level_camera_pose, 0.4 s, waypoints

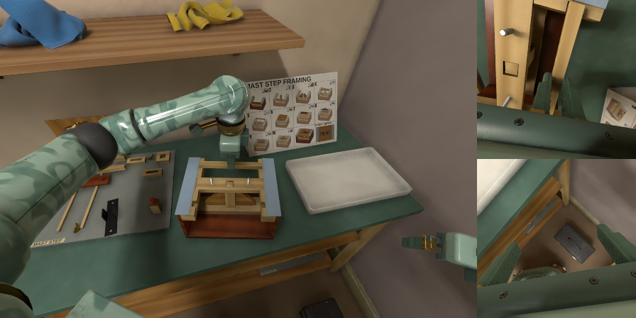R 418 446 160, 14 91 40, 94 1 -34, 110. L -21 437 408, -2 100 0, 2 0 100, 14. Base. Head 20 46. Camera 588, 0 72 69, 100 0 0
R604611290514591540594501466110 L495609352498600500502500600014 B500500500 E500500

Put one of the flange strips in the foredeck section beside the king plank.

L495611352499600500502500600000
